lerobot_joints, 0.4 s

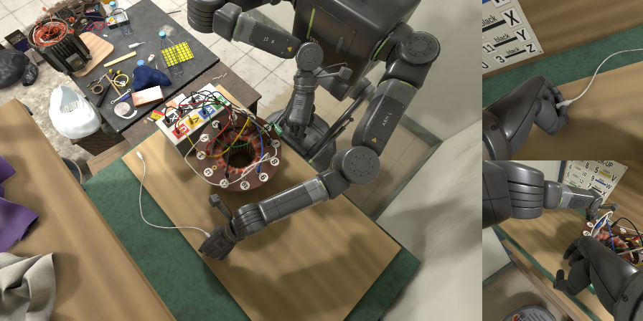R joints 106 5 -96 124 55 -71 116, 305 152 153, -12 32 -94, 94 34 0, 14, tips 18 27 107, 17 67 108, 6 43 74, -10 40 66, -22 39 60. L joints 77 20 -75 41 69 -43 37, 739 172 15, 5 -34 -94, -99 -16 0, 0, tips 17 -34 106, 19 -56 108, 6 -44 66, -10 -40 58, -21 -40 53. Torso joints 262. Base. Camera 687 294 832, -23 -29 -93, -74 67 -2
{"right_j1.pos": 105.5, "right_j2.pos": 5.3, "right_j3.pos": -96.0, "right_j4.pos": 124.0, "right_j5.pos": 54.8, "right_j6.pos": -71.0, "right_j7.pos": 115.5, "right_grip.pos": 14, "right_thumb_x.pos": 17.6, "right_thumb_y.pos": 26.6, "right_thumb_z.pos": 106.7, "right_index_x.pos": 17.1, "right_index_y.pos": 67.5, "right_index_z.pos": 108.1, "right_middle_x.pos": 6.3, "right_middle_y.pos": 43.3, "right_middle_z.pos": 74.2, "right_ring_x.pos": -10.2, "right_ring_y.pos": 40.3, "right_ring_z.pos": 66.2, "right_little_x.pos": -21.6, "right_little_y.pos": 38.9, "right_little_z.pos": 59.6, "left_j1.pos": 77.1, "left_j2.pos": 20.0, "left_j3.pos": -75.0, "left_j4.pos": 40.6, "left_j5.pos": 68.9, "left_j6.pos": -42.8, "left_j7.pos": 37.2, "left_grip.pos": 0, "left_thumb_x.pos": 17.4, "left_thumb_y.pos": -34.5, "left_thumb_z.pos": 105.8, "left_index_x.pos": 18.6, "left_index_y.pos": -56.0, "left_index_z.pos": 107.6, "left_middle_x.pos": 6.5, "left_middle_y.pos": -43.5, "left_middle_z.pos": 65.7, "left_ring_x.pos": -9.9, "left_ring_y.pos": -40.4, "left_ring_z.pos": 58.1, "left_little_x.pos": -21.3, "left_little_y.pos": -39.9, "left_little_z.pos": 52.7, "t1.pos": 261.8, "forward.pos": 0.0, "left.pos": 0.0, "turn_left.pos": 0.0}

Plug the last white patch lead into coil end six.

{"right_j1.pos": 105.5, "right_j2.pos": 5.3, "right_j3.pos": -96.0, "right_j4.pos": 124.0, "right_j5.pos": 54.8, "right_j6.pos": -71.0, "right_j7.pos": 115.6, "right_grip.pos": 15, "right_thumb_x.pos": 17.5, "right_thumb_y.pos": 26.5, "right_thumb_z.pos": 106.7, "right_index_x.pos": 16.8, "right_index_y.pos": 67.3, "right_index_z.pos": 108.1, "right_middle_x.pos": 6.3, "right_middle_y.pos": 43.1, "right_middle_z.pos": 73.6, "right_ring_x.pos": -10.3, "right_ring_y.pos": 40.4, "right_ring_z.pos": 65.6, "right_little_x.pos": -21.3, "right_little_y.pos": 38.8, "right_little_z.pos": 59.7, "left_j1.pos": 77.5, "left_j2.pos": 27.9, "left_j3.pos": -72.2, "left_j4.pos": 46.7, "left_j5.pos": 71.4, "left_j6.pos": -46.0, "left_j7.pos": 33.3, "left_grip.pos": 0, "left_thumb_x.pos": 17.9, "left_thumb_y.pos": -36.0, "left_thumb_z.pos": 104.9, "left_index_x.pos": 19.1, "left_index_y.pos": -52.5, "left_index_z.pos": 106.6, "left_middle_x.pos": 6.5, "left_middle_y.pos": -44.6, "left_middle_z.pos": 65.1, "left_ring_x.pos": -9.9, "left_ring_y.pos": -42.2, "left_ring_z.pos": 57.1, "left_little_x.pos": -21.5, "left_little_y.pos": -41.0, "left_little_z.pos": 52.3, "t1.pos": 261.9, "forward.pos": 0.1, "left.pos": -0.1, "turn_left.pos": 0.0}
